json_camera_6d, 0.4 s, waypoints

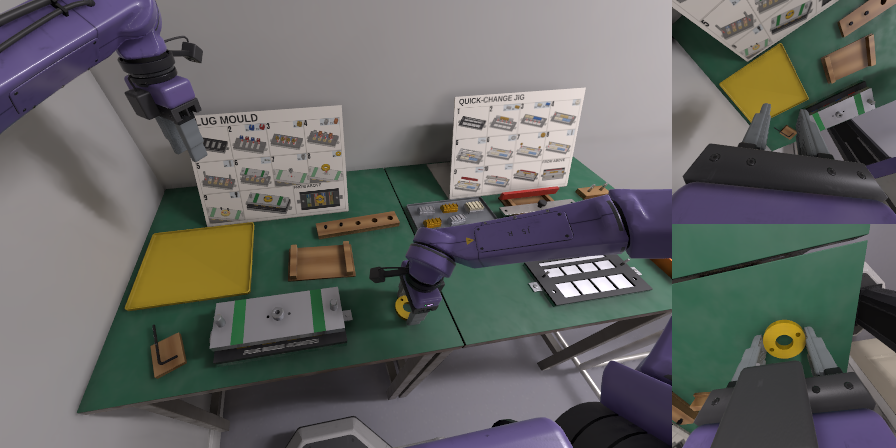R 166 187 615, 0 67 74, 16 74 -66, 57. L -269 -138 494, 0 66 75, 86 38 -34, 38. Base. Camera 597, 0 -67 -74
{"right": {"position": [0.166, 0.187, 0.615], "rotation": [0.987, -0.116, 0.107, 0.158, 0.735, -0.659], "gripper": 0.057}, "left": {"position": [-0.269, -0.138, 0.494], "rotation": [0.514, -0.642, 0.569, 0.858, 0.383, -0.343], "gripper": 0.038}, "base": [0.000, 0.000, 0.000]}

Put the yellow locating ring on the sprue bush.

{"right": {"position": [0.165, 0.166, 0.591], "rotation": [0.988, -0.115, 0.106, 0.156, 0.735, -0.660], "gripper": 0.047}, "left": {"position": [-0.270, -0.138, 0.494], "rotation": [0.514, -0.642, 0.569, 0.858, 0.383, -0.343], "gripper": 0.038}, "base": [0.000, 0.000, 0.000]}
